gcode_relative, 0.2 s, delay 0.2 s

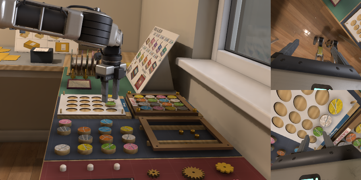R 510 -156 51, 0 0 -100, 96 28 0, 45. L 324 240 249, 0 0 -100, 0 -100 0, 110. Base. Camera -91 -1027 384, 61 74 -27, 78 -62 7

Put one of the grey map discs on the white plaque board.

T1 G91 G1 X-35.3 Y-32.5 Z0.3 A0.0 B0.3 C-0.8 S45.2
